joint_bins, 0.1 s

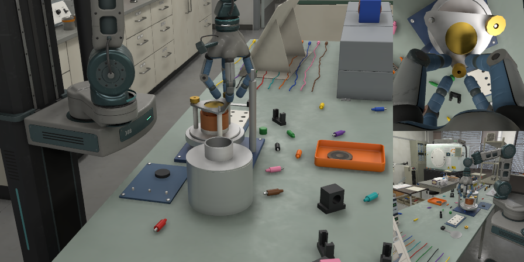R joints 35 -68 -5 120 0 65 -84, 437 63 149, 0 0 -100, -45 89 0, 38, tips 0 -29 158, 28 0 157, 0 28 157, -28 0 157. Torso joints 575. Base. Camera 904 -1099 567, -40 83 -39, 91 42 -4

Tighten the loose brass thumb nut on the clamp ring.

130 125 129 127 128 128 83 60 128 128 128 128 128 128 128 128 128 128 128 128 128 128 128 128
